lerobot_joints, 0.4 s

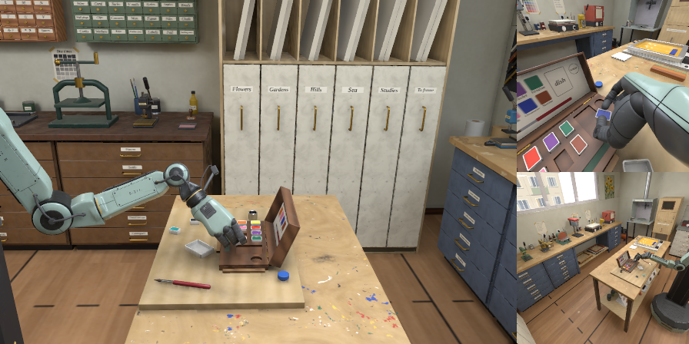R joints 73 18 90 -34 -73 93, 171 -657 80, 24 -50 -83, -91 -42 0, 8, tips 22 37 129, 24 72 131, 8 54 76, -13 51 68. Torso joints 714. Base. Camera -943 -662 713, 94 -4 -35, -4 -100 1
{"j1.pos": 73.4, "j2.pos": 17.7, "j3.pos": 90.1, "j4.pos": -33.7, "j5.pos": -73.0, "j6.pos": 93.0, "grip.pos": 7, "thumb_x.pos": 22.1, "thumb_y.pos": 36.6, "thumb_z.pos": 128.7, "index_x.pos": 24.2, "index_y.pos": 72.2, "index_z.pos": 130.8, "middle_x.pos": 8.2, "middle_y.pos": 54.4, "middle_z.pos": 75.7, "ring_x.pos": -13.4, "ring_y.pos": 51.4, "ring_z.pos": 67.7, "t1.pos": 714.0, "forward.pos": 0.0, "left.pos": 0.0, "turn_left.pos": 0.0}

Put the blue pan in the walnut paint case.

{"j1.pos": 62.5, "j2.pos": 28.5, "j3.pos": 73.0, "j4.pos": -45.8, "j5.pos": -85.9, "j6.pos": 117.9, "grip.pos": 0, "thumb_x.pos": 22.4, "thumb_y.pos": 41.4, "thumb_z.pos": 126.4, "index_x.pos": 25.0, "index_y.pos": 67.3, "index_z.pos": 128.5, "middle_x.pos": 8.2, "middle_y.pos": 53.7, "middle_z.pos": 76.3, "ring_x.pos": -13.4, "ring_y.pos": 50.6, "ring_z.pos": 68.2, "t1.pos": 714.0, "forward.pos": -0.1, "left.pos": 0.0, "turn_left.pos": 0.0}
